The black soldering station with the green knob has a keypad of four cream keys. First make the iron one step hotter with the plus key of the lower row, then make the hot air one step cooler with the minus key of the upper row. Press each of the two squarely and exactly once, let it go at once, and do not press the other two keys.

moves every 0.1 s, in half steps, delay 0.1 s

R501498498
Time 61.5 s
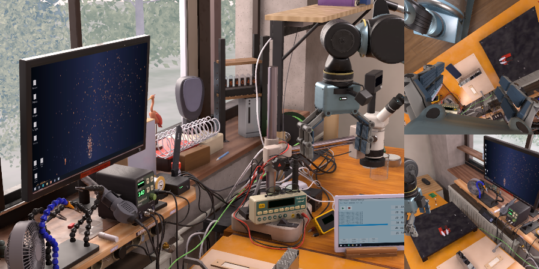C516 R572612601500600500404500473120

R497500497
R488504492498498504500
R470512489494496508500
R449522486489494515500
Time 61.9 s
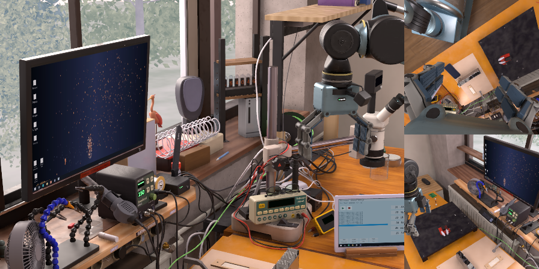C516 R570613601499600499404498472120

R427528482487492520500
R409532479483490528500
R391536479480490535500
R377536482479492541500
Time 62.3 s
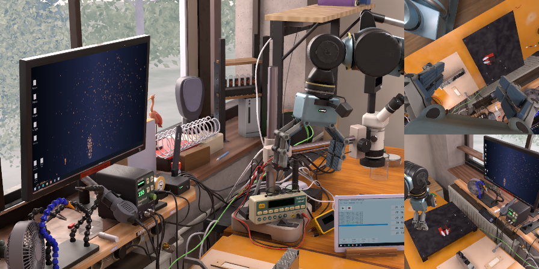C516 R554619597483598487408480467120

R363532489479492547500
R357526497479496552500
R355520511481500557500
R357514526484506561500
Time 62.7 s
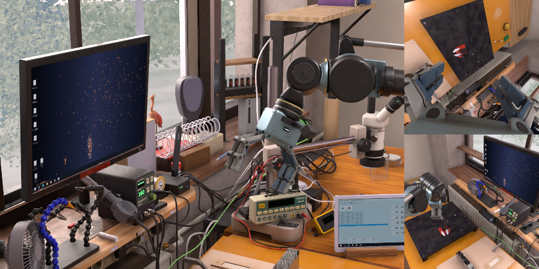C516 R528625595457586473419450468120

R363508546487512564500
R376502567491518564500
R393500588494524561500
R410500607496532557500
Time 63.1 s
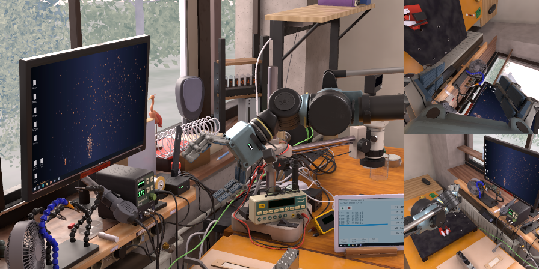C516 R496628607420552471451415481120

R433504621496538553500
R458510632499542546500
R479518640500546539500
R497526639499548532500
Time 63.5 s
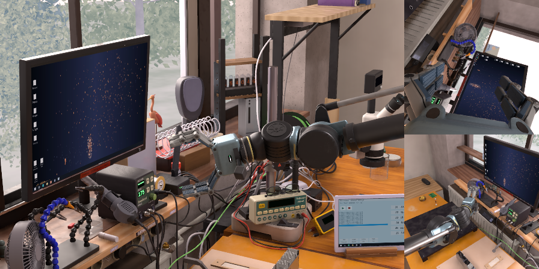C516 R483629633402520494481402492120

R515534634497548525500
R527538626499546517500
R535542612499542513500
R539542599498538510500
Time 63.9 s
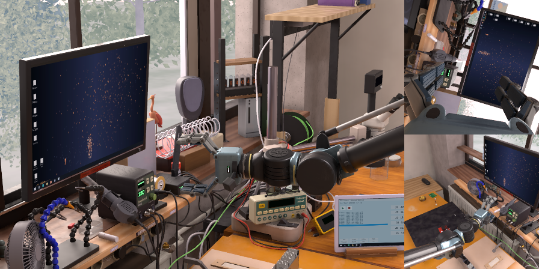C516 R486637661403503525496400497120

R538540581498532505500
R535534564498526504500
R529526548498520504500
R519516531499514502500
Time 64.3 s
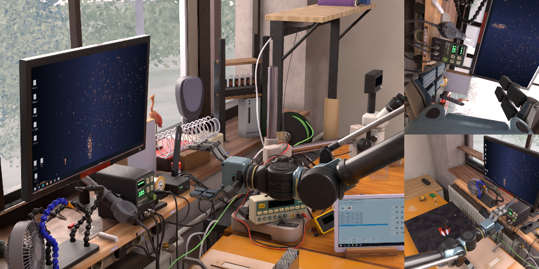C516 R493645677410501545499400500120

hold
R502500501
R501498498500502500500
hold
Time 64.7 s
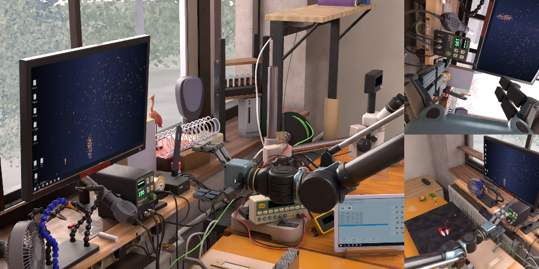C516 R495647680412501548499400500120

hold
R493498501
R482498505
R473498512
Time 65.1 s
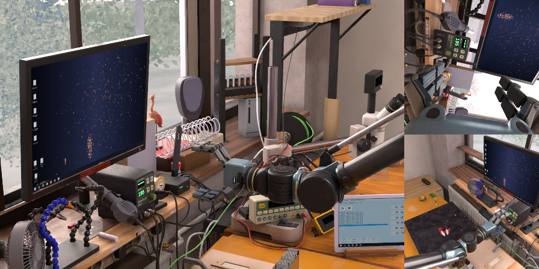C516 R494647681413501549499400501120

R467500516
R462502520
R460500521
R457500522
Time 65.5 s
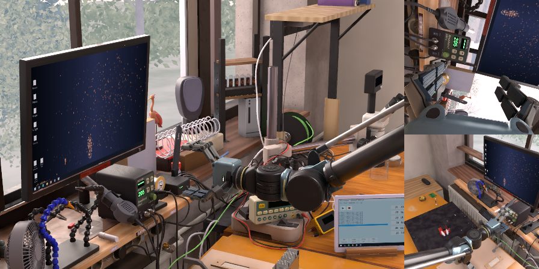C516 R487647685413501549499400501120

R458502521
R458502521
R460500521
R460500521
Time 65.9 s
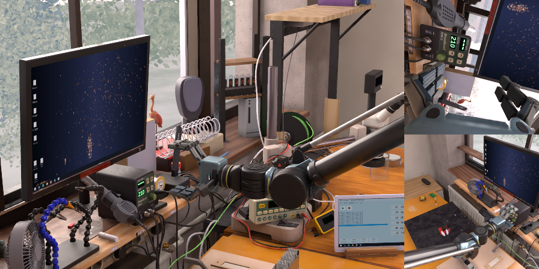C516 R477648690413501549499400501120

R463500519
R468500517
R472500514
R481498507
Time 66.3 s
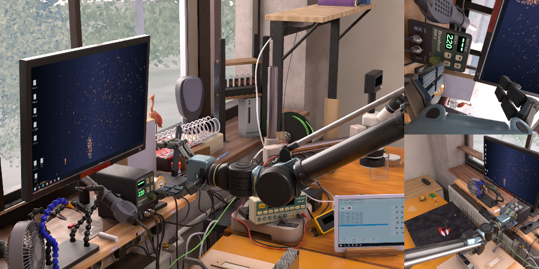C516 R470648695413501549499400501120

hold
hold
hold
hold
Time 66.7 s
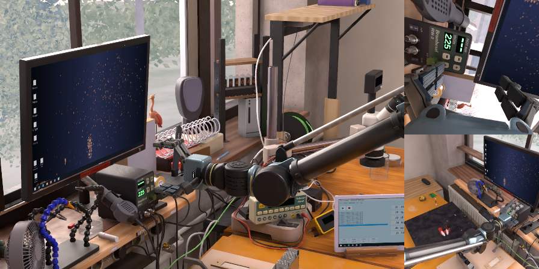C516 R468648696413501549499400501120

hold
R502496496
hold
hold
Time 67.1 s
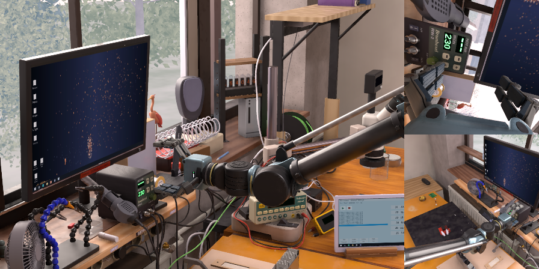C516 R468648695413501549499400501120

R499498497
hold
hold
hold
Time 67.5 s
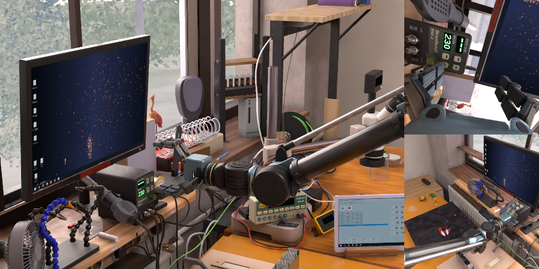C516 R468648695413501549499400501120

hold
hold
hold
hold
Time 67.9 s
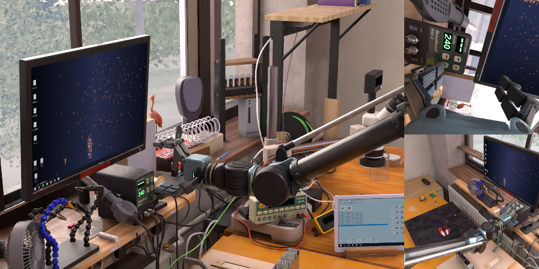C516 R468648695413501549499400501120

hold
hold
hold
hold
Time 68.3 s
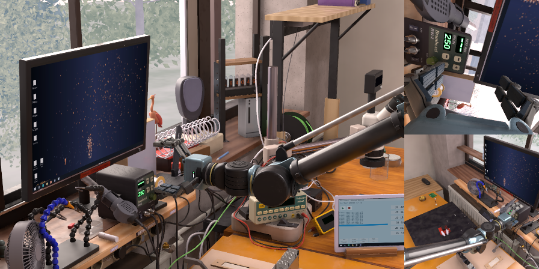C516 R468648695413501549499400501120

hold
hold
hold
hold
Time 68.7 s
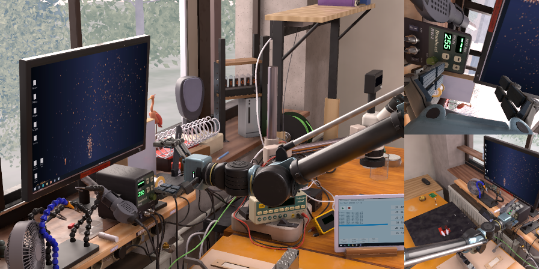C516 R468648695413501549499400501120

hold
hold
hold
hold
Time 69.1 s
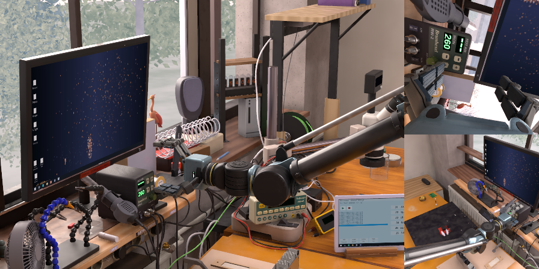C516 R468648695413501549499400501120

hold
hold
hold
hold
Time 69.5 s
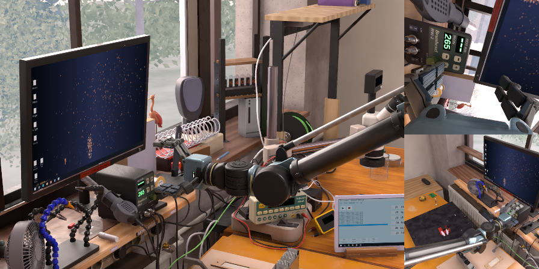C516 R468648695413501549499400501120

hold
hold
hold
hold
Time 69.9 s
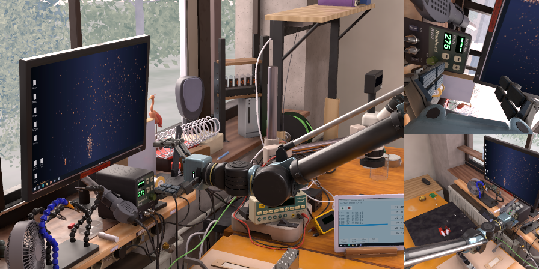C516 R468648695413501549499400501120

hold
hold
hold
hold
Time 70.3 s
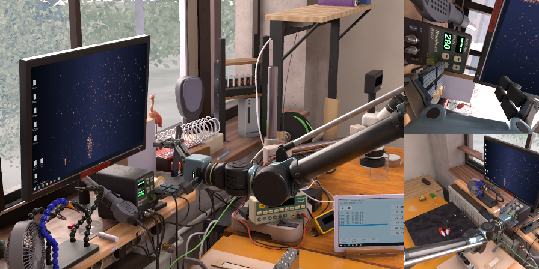C516 R468648695413501549499400501120

hold
hold
hold
hold
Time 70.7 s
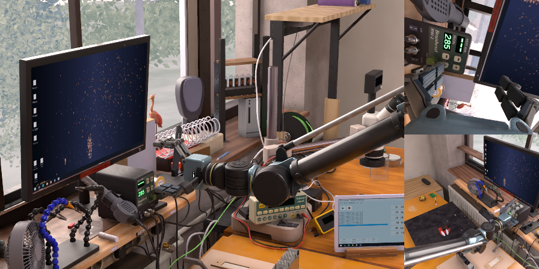C516 R468648695413501549499400501120

hold
hold
hold
hold
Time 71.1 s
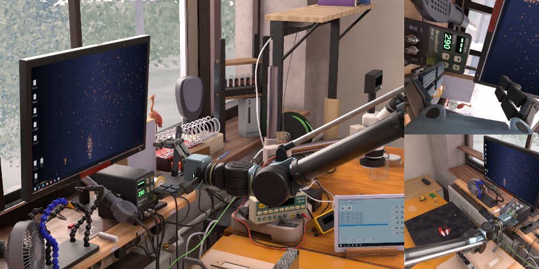C516 R468648695413501549499400501120

hold
hold
hold
hold
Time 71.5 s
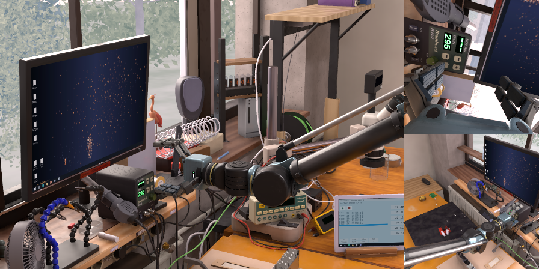C516 R468648695413501549499400501120

hold
hold
hold
hold
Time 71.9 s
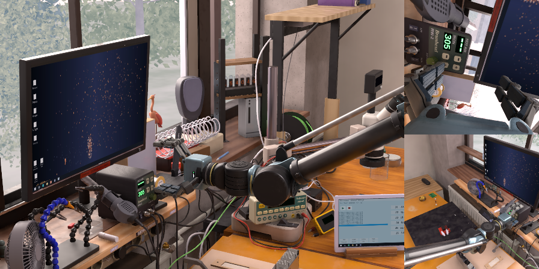C516 R468648695413501549499400501120

hold
hold
hold
hold
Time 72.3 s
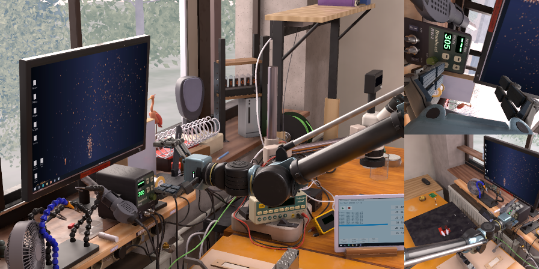C516 R468648695413501549499400501120

hold
hold
hold
hold
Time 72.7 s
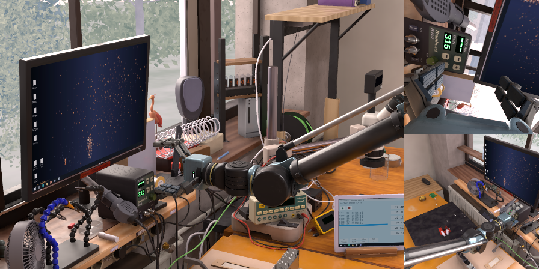C516 R468648695413501549499400501120

hold
hold
hold
hold
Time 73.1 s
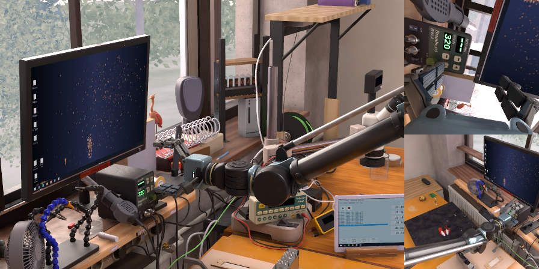C516 R468648695413501549499400501120

hold
hold
hold
hold
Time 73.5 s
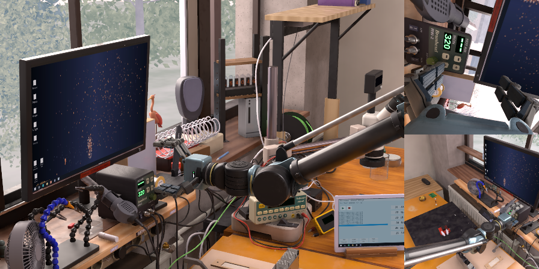C516 R468648695413501549499400501120

hold
hold
hold
hold
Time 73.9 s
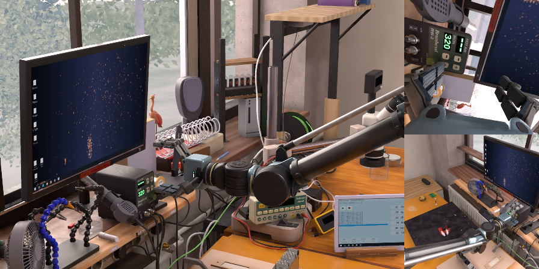C516 R468648695413501549499400501120

hold
hold
hold
hold
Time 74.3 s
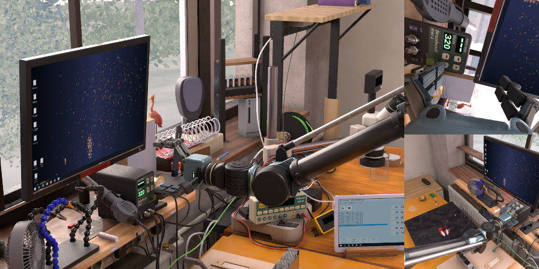C516 R468648695413501549499400501120

hold
hold
hold
hold
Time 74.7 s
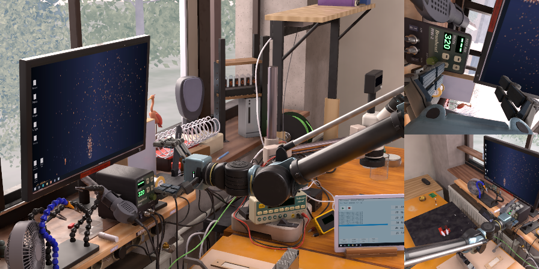C516 R468648695413501549499400501120

hold
hold
hold
hold
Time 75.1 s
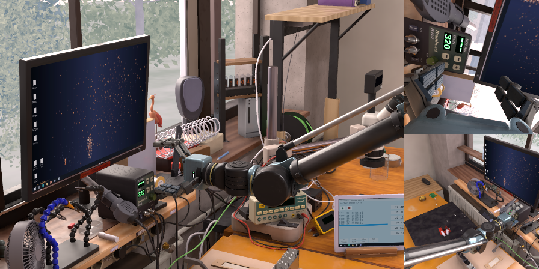C516 R468648695413501549499400501120

hold
hold
hold
hold
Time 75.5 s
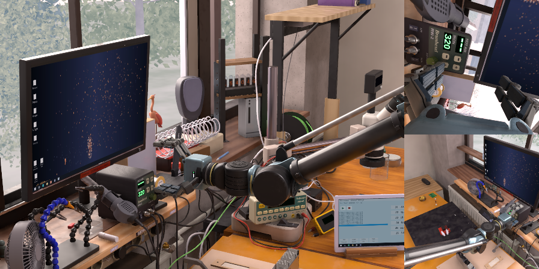C516 R468648695413501549499400501120

hold
hold
hold
hold
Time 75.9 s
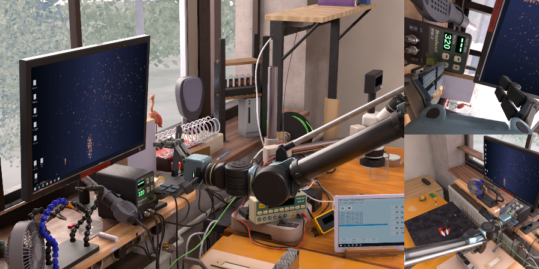C516 R468648695413501549499400501120

hold
hold
hold
hold
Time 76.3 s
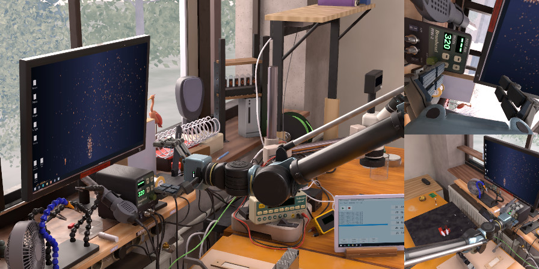C516 R468648695413501549499400501120

hold
hold
hold
hold
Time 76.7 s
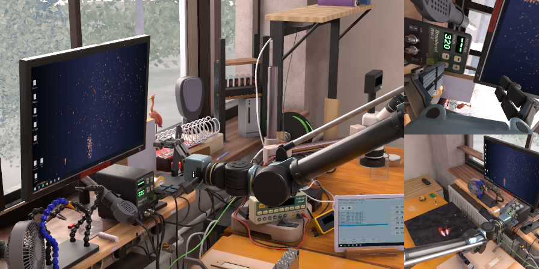C516 R468648695413501549499400501120

hold
hold
hold
hold
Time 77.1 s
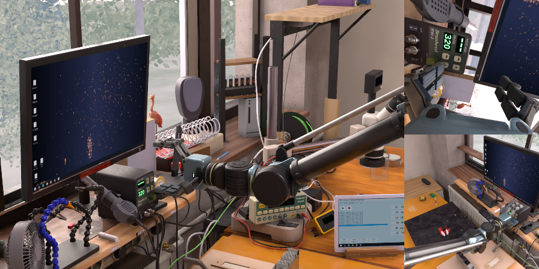C516 R468648695413501549499400501120

hold
hold
hold
hold
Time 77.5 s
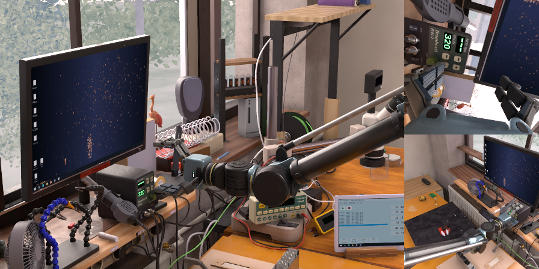C516 R468648695413501549499400501120

hold
hold
hold
hold
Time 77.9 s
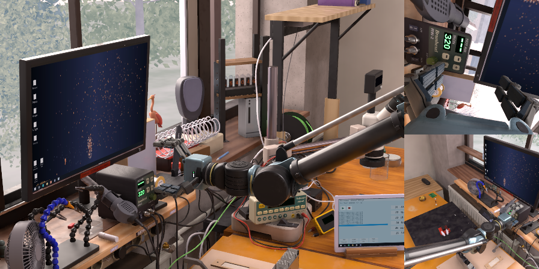C516 R468648695413501549499400501120

hold
hold
hold
hold
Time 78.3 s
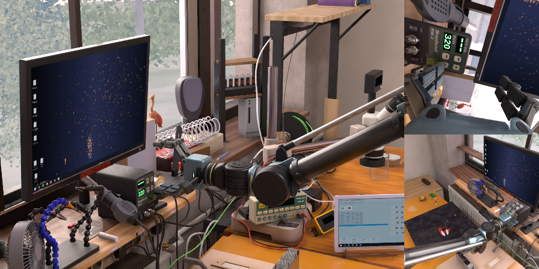C516 R468648695413501549499400501120

hold
hold
hold
hold
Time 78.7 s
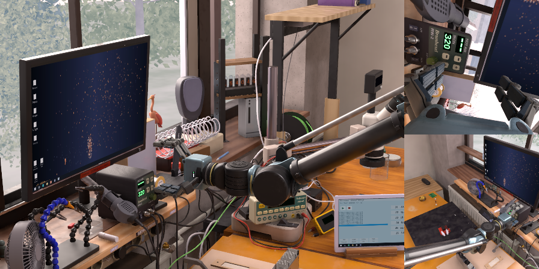C516 R468648695413501549499400501120

hold
hold
hold
hold
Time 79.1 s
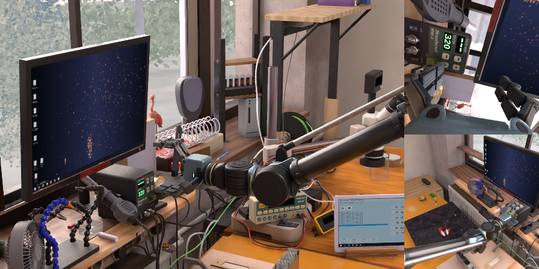C516 R468648695413501549499400501120

hold
hold
hold
hold
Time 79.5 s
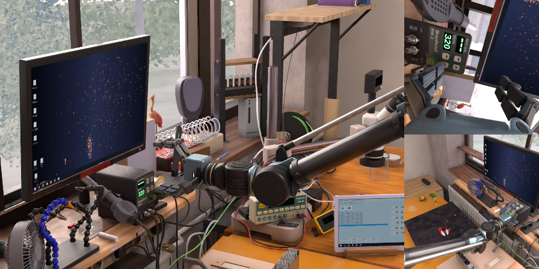C516 R468648695413501549499400501120

hold
hold
hold
hold
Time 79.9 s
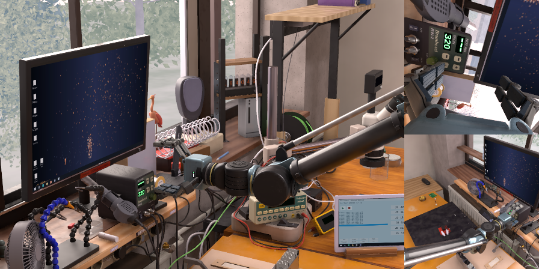C516 R468648695413501549499400501120

hold
hold
hold
hold
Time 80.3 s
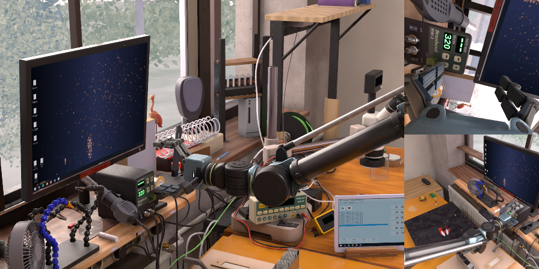C516 R468648695413501549499400501120

hold
hold
hold
hold
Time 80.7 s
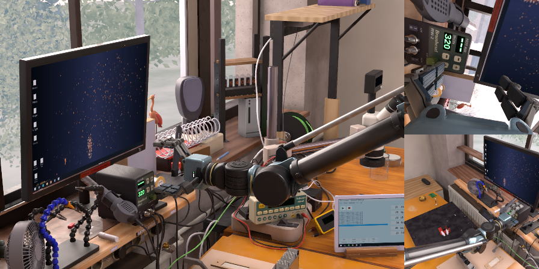C516 R468648695413501549499400501120

hold
hold
hold
hold
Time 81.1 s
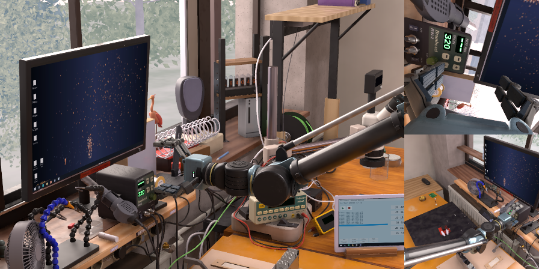C516 R468648695413501549499400501120

hold
hold
hold
hold
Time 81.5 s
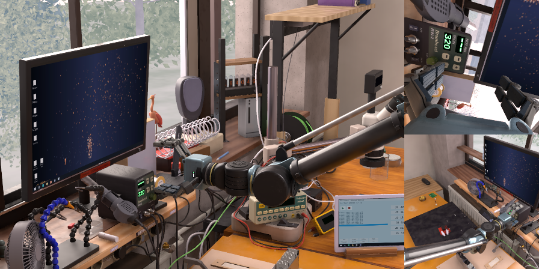C516 R468648695413501549499400501120

hold
hold
hold
hold
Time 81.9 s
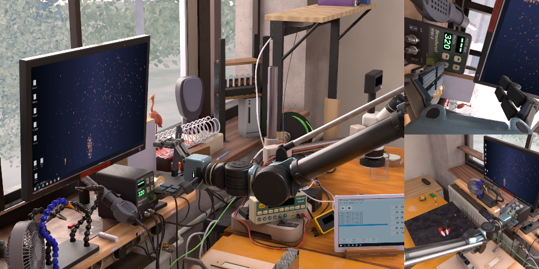C516 R468648695413501549499400501120

hold
hold
hold
R497498501
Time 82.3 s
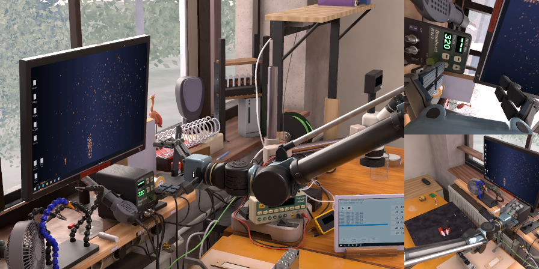C516 R468648695413501549499400501120

R494498504
R489498504
R490496502
R490496502
